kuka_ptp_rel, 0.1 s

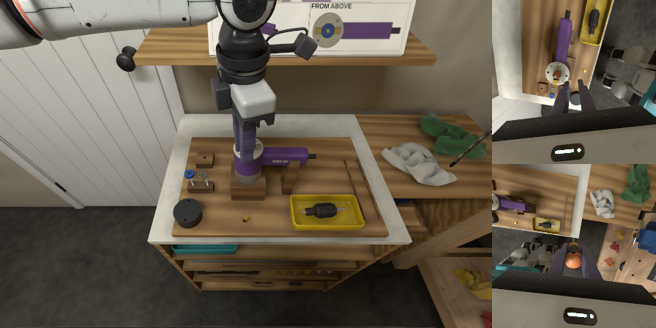R joints 127 64 -96 96 110 -115 -145, 403 -373 391, 0 0 -100, 0 -100 0, 33. L joints 103 13 -94 91 102 -88 7, 438 4 229, 1 0 -100, -94 -34 -1, 21. Torso joints 400. Base. Head 0 52. Camera 145 0 562, 62 0 -79, 0 -100 0

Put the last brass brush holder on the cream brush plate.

R: GRIP(0.1)
L: PTP_REL {A1 -0.03, A2 0.20, A3 -0.57, A4 1.91, A5 -0.26, A6 1.11, A7 5.59}
